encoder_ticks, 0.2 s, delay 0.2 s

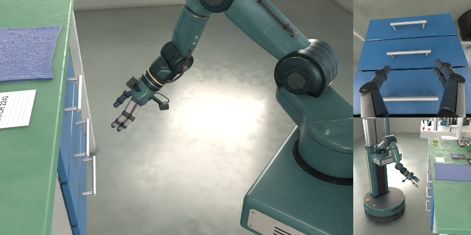R joints 42 -39 50 107 110 33 121, 603 1 158, 52 49 -71, -69 73 0, 84, tips 0 -50 122, 10 48 123, -10 49 123. Torso joints 499. Camera 7 592 751, 46 -67 -59, -82 -57 0
2526,1601,2615,3268,3294,2421,3423,84,0,-50,122,10,48,123,-10,49,123,499

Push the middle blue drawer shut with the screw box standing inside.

done
